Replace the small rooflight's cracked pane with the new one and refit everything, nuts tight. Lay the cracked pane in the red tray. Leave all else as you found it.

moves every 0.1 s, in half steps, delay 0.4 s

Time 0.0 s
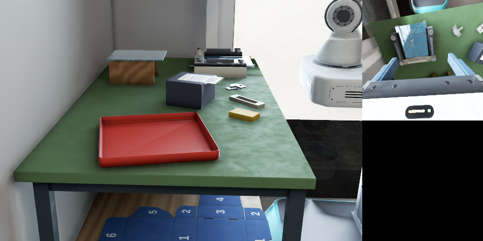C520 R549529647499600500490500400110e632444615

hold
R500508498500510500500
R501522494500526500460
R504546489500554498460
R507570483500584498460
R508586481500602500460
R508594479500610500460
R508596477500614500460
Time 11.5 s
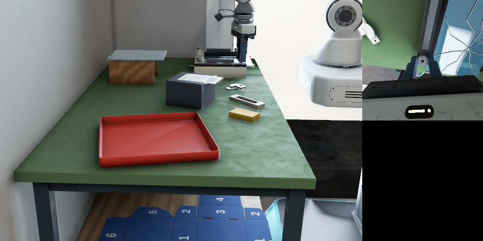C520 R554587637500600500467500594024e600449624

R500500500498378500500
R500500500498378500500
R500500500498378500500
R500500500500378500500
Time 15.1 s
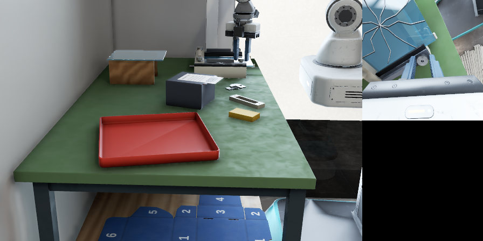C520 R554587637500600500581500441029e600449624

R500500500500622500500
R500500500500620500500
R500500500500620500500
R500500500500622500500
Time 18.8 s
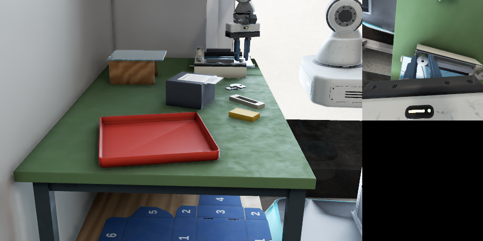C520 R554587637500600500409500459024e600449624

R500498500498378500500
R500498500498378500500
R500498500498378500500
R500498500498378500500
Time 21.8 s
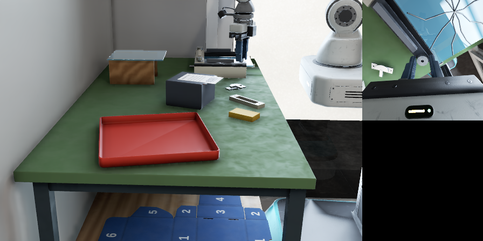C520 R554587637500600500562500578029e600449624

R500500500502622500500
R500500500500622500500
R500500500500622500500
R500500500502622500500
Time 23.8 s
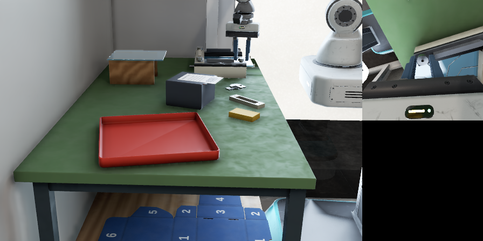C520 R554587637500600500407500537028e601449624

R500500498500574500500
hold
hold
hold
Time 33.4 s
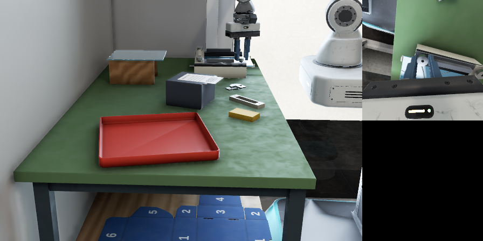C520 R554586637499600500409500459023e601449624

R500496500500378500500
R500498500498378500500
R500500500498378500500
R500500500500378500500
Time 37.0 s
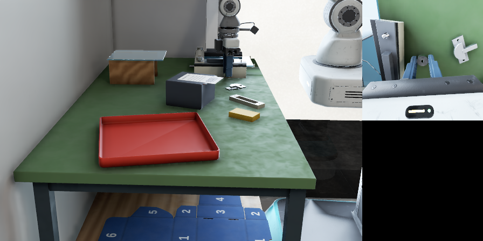C520 R540597623500600500516500401024e584456619

R500500500500500500500
hold
R500504500
R500508500
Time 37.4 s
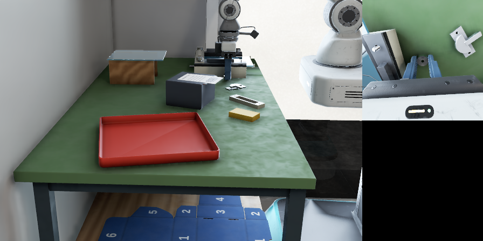C520 R540599623500600500492500400023e581458619

R500510500
R502512500
R500500500
hold
R500500500
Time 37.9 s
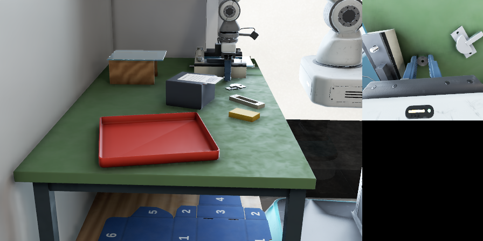C520 R540601623500600500492500400023e580458619

hold
hold
hold
R500500500500500500510
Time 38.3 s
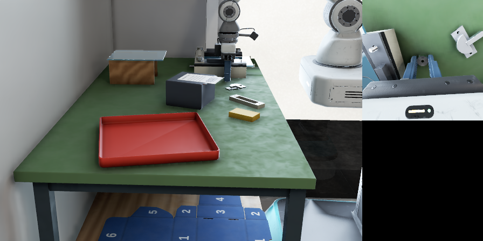C520 R540601623500600500492500400023e580458619

hold
hold
hold
hold
hold
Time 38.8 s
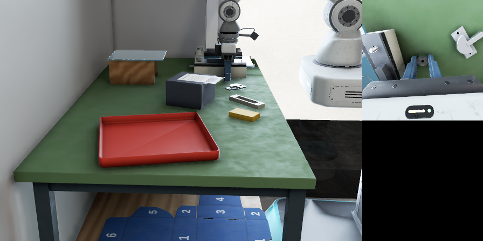C520 R540601623500600500492500400028e580458619

R502490500500512500500
R502478500500528500500
R500460500500550500500
R498444500500568500500
R500436500502580500500
R501434504502586500500
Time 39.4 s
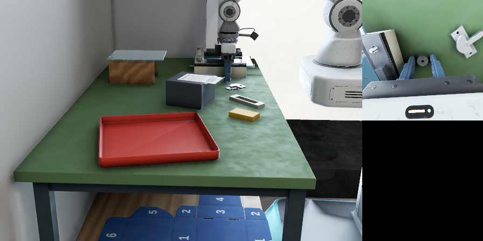C520 R540600623500600500489500401033e580458619

R506444523500588500500
R511456547500588500500
R520474579500588500500
R525486604500588500500
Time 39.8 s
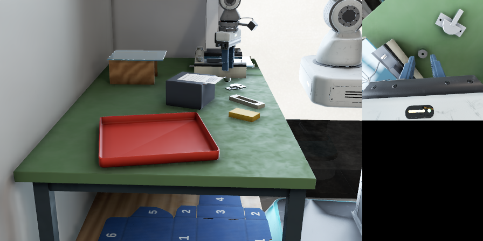C520 R540591623500600500453500412033e590453618

R528494619500586500500
R529498626502586500500
R531500626502588498500
R531500626500586498500
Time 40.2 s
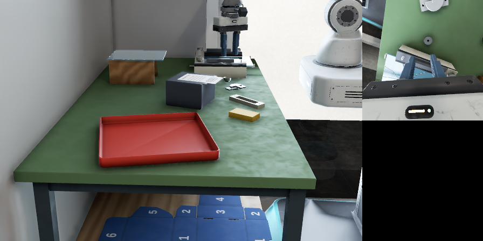C520 R543580632500600500406500465033e600449621

R528498621500582498500
R525498613502576498500
R520500585502558498500
R514500556502538500500
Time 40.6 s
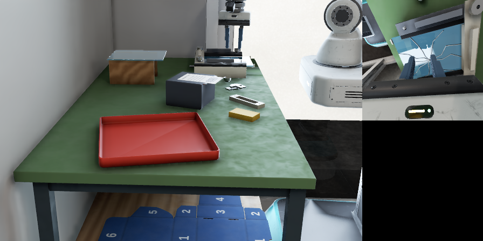C520 R549579658500600500404500528033e602449631

R505500525502518500500
hold
R500500500
R500500500
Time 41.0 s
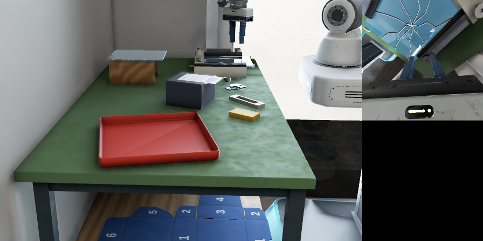C520 R555579680500600499432501573033e602452640

hold
hold
hold
R500502500
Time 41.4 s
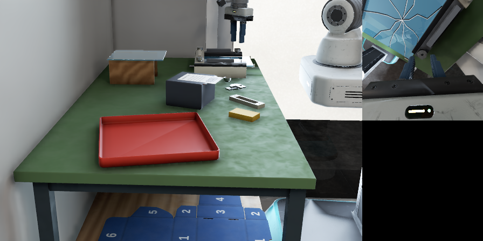C520 R555579684500600500438500579033e602452642

hold
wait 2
R500500500500514500500
R500504500500528500500
R500508500500550500500
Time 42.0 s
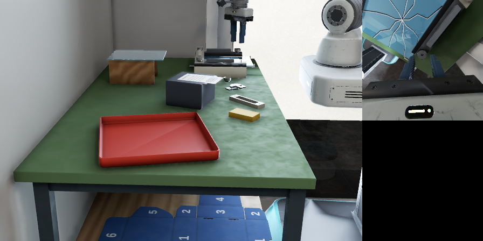C520 R555579684500600500438500578033e602452642

R500510500500572500500
R500512500502588498500
R500514498500592498500
R500514498500588500500
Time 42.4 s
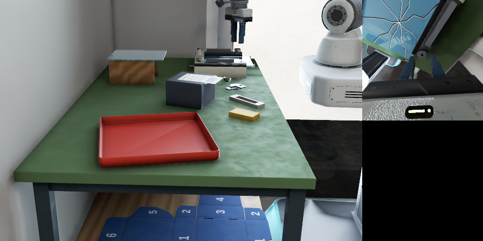C520 R555579684500600500449500586033e602452642

R502516500502578500500
R502520500502556500500
R500522498500534500500
R500518500500516500500
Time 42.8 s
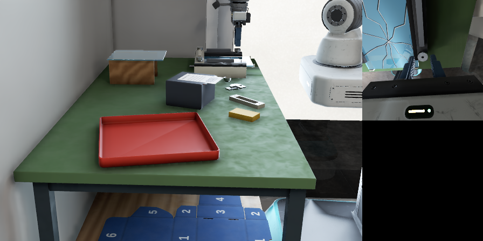C520 R555582683500600500510500600033e600453643

R500512500500506500484
hold
hold
hold
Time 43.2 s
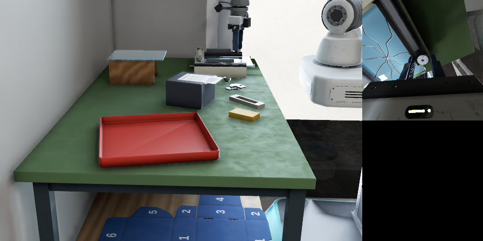C520 R555586683500600500545500589033e598454645

hold
hold
R500500500500500500494
hold
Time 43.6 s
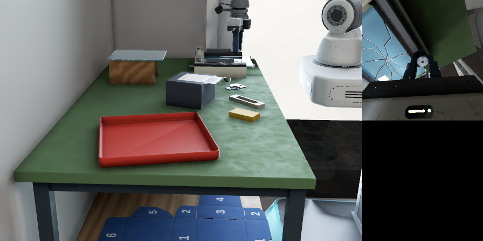C520 R556587684500600500546500589023e597455646

hold
R500500500500450500500
R500500500500400500500
R500500500500380500500
R500500500498380500500
R500500500498378500500
R500500500498378500500
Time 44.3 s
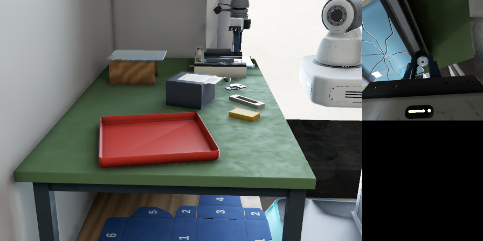C520 R556587684500600500524500597022e597455646

R500500500498378500500
R500500500498378500500
R500500500498378500500
R500500500498378500500
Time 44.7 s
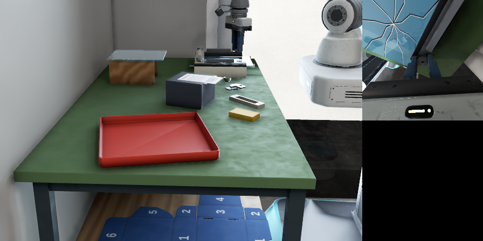C520 R556587683500600501440499580022e597455646

R500500500498378500500
R500500500498378498500
R500500502498378498500
R498500500498378498500
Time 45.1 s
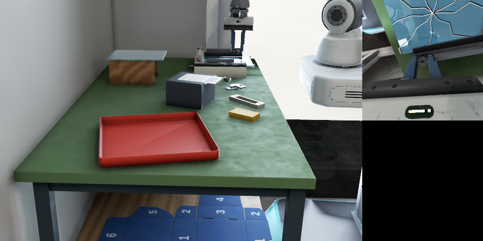C520 R556587683499600501400499504022e598455646

R498500500498378498500
R498500500500378500500
R498500500500378500500
R498500500500378500500
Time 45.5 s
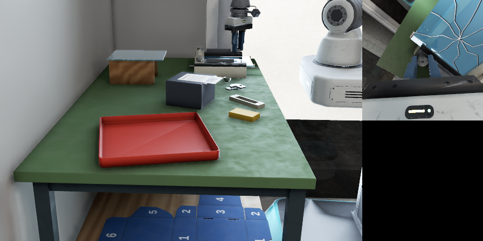C520 R556587683499600501426500433022e598455646

R498500500500378500500
R498500500500378500500
R498500500498378500500
R498500500498378500500
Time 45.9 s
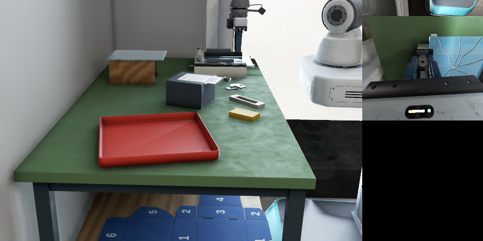C520 R556587683500600500516500401022e598455646

R498500500498378500500
R498500498498378500500
R498500498498380500500
R500500498498388500510
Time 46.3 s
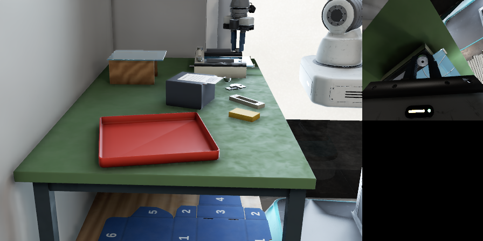C520 R556587684500600500581500441022e597455646

R500500498498428500506
R500500498498470500500
hold
R500500500500508500500
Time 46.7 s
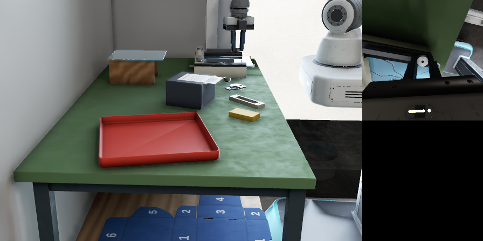C520 R556587684500600501594500535022e598455646

R500500500500550498500
R500500500500594498500
R500500502500618500500
R500500502500622500500
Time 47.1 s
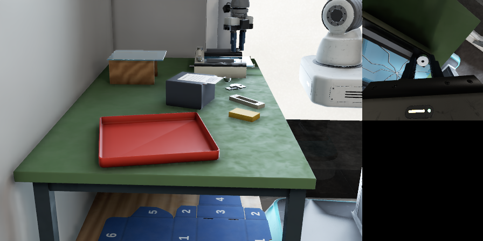C520 R556587683500600500584500555028e598455646

R500500500500622500500
R500498500502622498500
R498498500502622498500
R500500500500622500500
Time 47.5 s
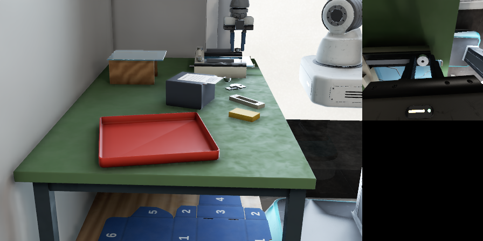C520 R556587684500600500600500490028e597455646

R500500500500622500500
R502500500500622500500
R500500500500622500500
R500500500500622500500
